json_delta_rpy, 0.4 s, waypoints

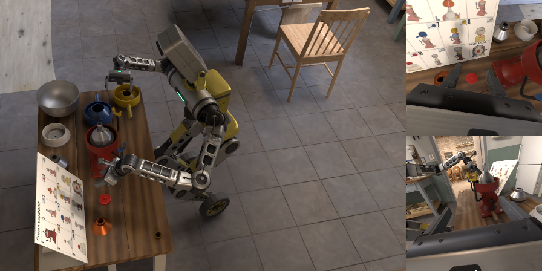R 312 -287 221, 41 91 -7, 91 -41 5, 110. L 588 179 209, 49 -44 -75, -67 -75 0, 56. Base. Camera 802 1161 1643, -39 -53 -76, -86 50 9

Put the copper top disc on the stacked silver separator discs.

{"right": {"rotation": {"roll": 0.0, "pitch": 0.0, "yaw": -0.1}}, "left": {"position": {"x": 56.0, "y": 103.6, "z": -113.5}, "rotation": {"roll": -1.0, "pitch": -1.2, "yaw": 0.0}}, "base": {"forward": -0.1, "left": 0.0, "turn_left": 0.0}}
